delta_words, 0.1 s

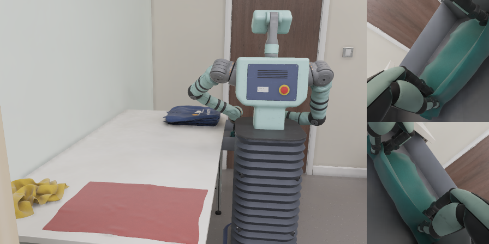R 491 631 2106, 2 99 14, -12 -14 98, 0, tips 10 30 105, 18 40 105, 4 44 107. L 336 631 2130, -7 98 16, -22 14 -97, 0, tips 14 -31 105, 18 -42 105, 3 -40 104. Base. Camera 1359, 0 25 97, 100 0 0

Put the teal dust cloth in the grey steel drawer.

R right 1 up 1 near 1 open 1t503498499i500512501m499515500 L up 1 near 1t500502499i500489501m500481502
